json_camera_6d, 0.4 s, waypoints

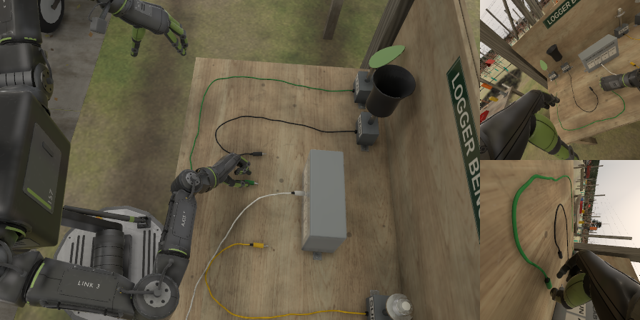R 19 52 1143, 74 40 54, 17 -89 42, 11, tips 15 29 125, 15 65 125, 6 44 74, -10 40 66, -21 40 59. L -197 -264 949, -1 45 89, -100 7 -5, 96, tips 15 12 123, 21 -106 124, 4 -106 125, -13 -107 122, -28 -104 102. Base. Camera 1074, 1 -45 -89
{"right": {"position": [0.019, 0.052, 1.143], "rotation": [-0.651, 0.218, 0.727, 0.170, -0.891, 0.420], "gripper": 0.011, "thumb": [0.015, 0.029, 0.125], "index": [0.015, 0.065, 0.125], "middle": [0.006, 0.044, 0.074], "ring": [-0.010, 0.040, 0.066], "little": [-0.021, 0.040, 0.059]}, "left": {"position": [-0.197, -0.264, 0.949], "rotation": [0.082, 0.888, -0.453, -0.997, 0.069, -0.046], "gripper": 0.096, "thumb": [0.015, 0.012, 0.123], "index": [0.021, -0.106, 0.124], "middle": [0.004, -0.106, 0.125], "ring": [-0.013, -0.107, 0.122], "little": [-0.028, -0.104, 0.102]}, "base": [0.000, 0.000, 0.000]}

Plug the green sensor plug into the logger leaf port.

{"right": {"position": [0.022, 0.065, 1.165], "rotation": [-0.650, 0.214, 0.729, 0.179, -0.889, 0.421], "gripper": 0.011, "thumb": [0.015, 0.029, 0.125], "index": [0.016, 0.066, 0.125], "middle": [0.006, 0.044, 0.074], "ring": [-0.010, 0.040, 0.065], "little": [-0.021, 0.040, 0.059]}, "left": {"position": [-0.198, -0.264, 0.949], "rotation": [0.082, 0.888, -0.453, -0.997, 0.068, -0.047], "gripper": 0.096, "thumb": [0.015, 0.012, 0.123], "index": [0.021, -0.106, 0.124], "middle": [0.004, -0.106, 0.125], "ring": [-0.013, -0.107, 0.122], "little": [-0.028, -0.104, 0.102]}, "base": [0.000, 0.000, 0.000]}
